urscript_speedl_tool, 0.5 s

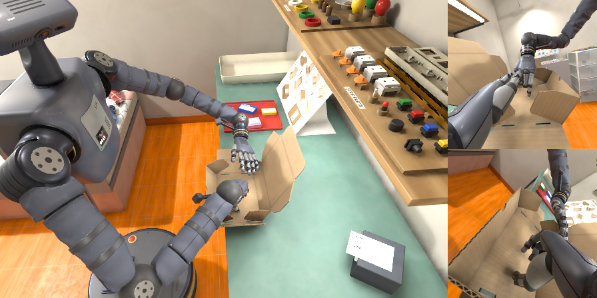R 11 797 581, 19 98 1, 0 -1 100, 27, tips 13 19 123, 14 77 125, 6 44 73, -10 41 65, -21 39 58. L 8 783 724, -29 75 -60, -36 49 79, 30, tips 56 -104 74, 27 -144 97, 4 -153 102, -18 -145 97, -40 -123 84. Base. Camera 1664, -3 68 74, 100 4 0

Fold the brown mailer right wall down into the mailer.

speedl(in_tool([0.000, 0.000, 0.000, 0.00, 0.00, 0.00]), a=5) # right
rq_move(161) # right
set_thumb([0.000, 0.000, 0.000]) # right
set_index([0.000, 0.000, 0.000]) # right
set_middle([0.000, 0.000, 0.000]) # right
set_ring([0.000, 0.000, 0.000]) # right
set_little([0.000, 0.000, 0.000]) # right
speedl(in_tool([0.059, 0.022, 0.038, -0.01, 0.10, -0.08]), a=5) # left
rq_move(179) # left
set_thumb([0.000, 0.000, 0.000]) # left
set_index([0.000, 0.000, 0.000]) # left
set_middle([0.000, 0.000, 0.001]) # left
set_ring([0.000, 0.000, 0.000]) # left
set_little([0.000, 0.000, 0.000]) # left
set_base([0.000, 0.000, 0.000])
